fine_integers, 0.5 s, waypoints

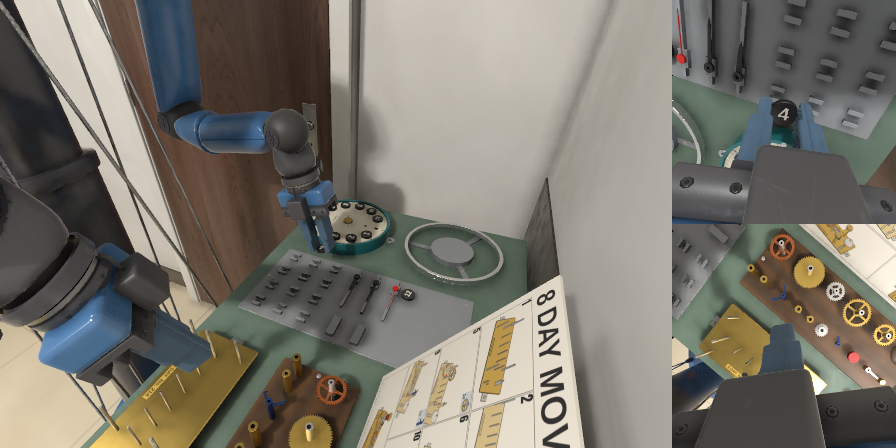R 345 -219 189, 34 31 -89, 67 -74 0, 0. L 357 126 75, 25 -5 -97, -96 11 -26, 24. Base. Camera 544 -371 477, -25 79 -56, 96 29 -2
34542,-21910,18905,-27063,-10423,-6517,0,35668,12563,7451,-19782,22146,-3079,2363,0,0,0

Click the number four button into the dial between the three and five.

34551,-21911,18901,-27064,-10423,-6516,0,33802,18540,7487,-28239,13039,-1777,41,1,11,1
